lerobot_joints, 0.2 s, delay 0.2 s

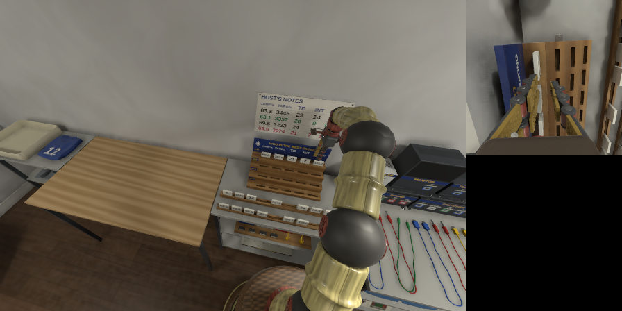R joints 28 41 17 61 0 59 79, 699 -350 234, 3 -1 -100, -95 30 -3, 20. Torso joints 281. Base. Camera 60 179 992, 67 -5 -74, -8 -100 0
{"j1.pos": 27.8, "j2.pos": 41.1, "j3.pos": 17.1, "j4.pos": 61.2, "j5.pos": 0.4, "j6.pos": 58.7, "j7.pos": 79.2, "grip.pos": 15, "t1.pos": 281.1, "forward.pos": 0.0, "left.pos": 0.0, "turn_left.pos": 0.0}

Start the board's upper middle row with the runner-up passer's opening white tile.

{"j1.pos": 21.8, "j2.pos": 30.2, "j3.pos": 21.6, "j4.pos": 72.9, "j5.pos": 0.3, "j6.pos": 53.9, "j7.pos": 85.2, "grip.pos": 15, "t1.pos": 281.0, "forward.pos": -0.1, "left.pos": 0.0, "turn_left.pos": 0.0}
